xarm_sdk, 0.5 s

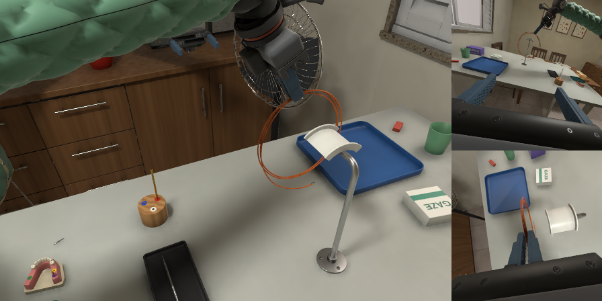R 896 -379 1182, 48 9 -87, 17 -99 0, 6. L 809 164 1076, 21 -97 -7, -98 -21 1, 110. Camera 687 -839 1438, 15 78 -61, 98 -22 -3
right.set_servo_cartesian([896.5, -378.8, 1181.8, -179.8, -29.0, 9.8])
right.set_gripper_position(49)
left.set_servo_cartesian([808.8, 163.5, 1075.6, 174.6, -85.9, -72.3])
left.set_gripper_position(850)

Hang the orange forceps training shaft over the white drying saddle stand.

right.set_servo_cartesian([898.9, -390.3, 1182.1, -179.8, -29.0, 9.8])
right.set_gripper_position(51)
